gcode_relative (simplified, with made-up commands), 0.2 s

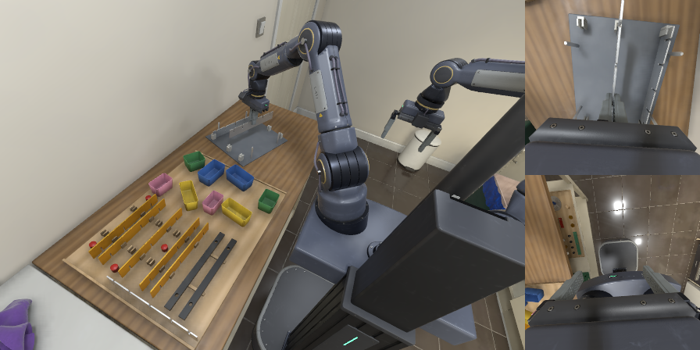R 305 52 283, 0 0 -100, 0 -100 0, 110. L 347 605 108, 0 0 -100, 31 95 0, 2. Base. Camera -503 248 695, 68 21 -70, 43 -89 15

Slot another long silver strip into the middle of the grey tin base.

T2 G91 G1 X-0.5 Y0.4 Z-1.7 A0.0 B0.0 C0.0 S0.5
